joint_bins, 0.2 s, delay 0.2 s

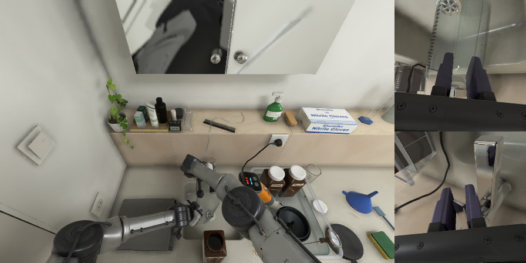R joints 68 -9 -123 22 -104 82 -132, 634 -127 152, 4 -62 -78, 9 78 -61, 17. L joints 57 12 -110 70 39 -27 41, 522 -34 56, 36 -43 -83, 77 64 0, 22. Torso joints 670. Base. Head -6 46. Camera 240 -8 891, 69 -7 -72, -10 -99 0

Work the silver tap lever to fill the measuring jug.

137 136 129 148 129 133 136 34 128 128 128 128 128 128 128 1 128 128 128 128 128 128
